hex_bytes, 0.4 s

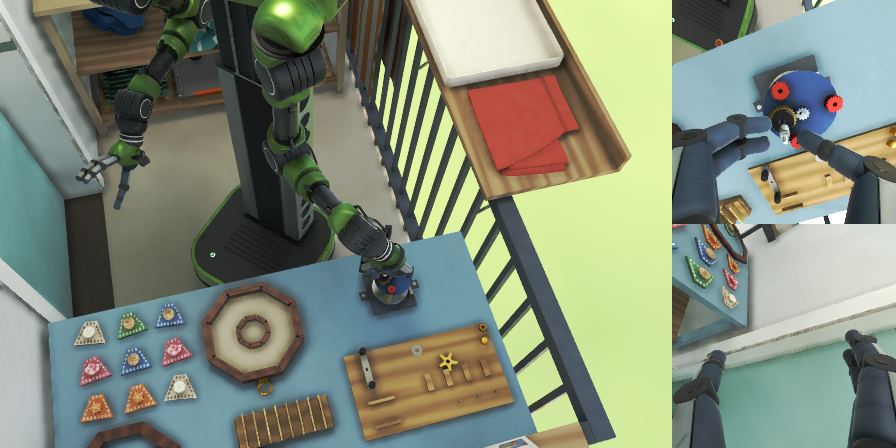R -558 1448 814, -44 14 -89, -30 -95 -1, 126, tips 0 -75 146, 12 74 147, -12 74 147. L 175 1539 630, 6 100 2, 98 -5 -17, 25, tips 0 22 130, 12 -20 131, -12 -21 131. Base. Camera 1674, 3 89 45, 100 -3 0

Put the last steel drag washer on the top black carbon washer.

800800800800800800000800800800800800800800800800550A217B38037F17DBC9D800800800800800800800800800800800800
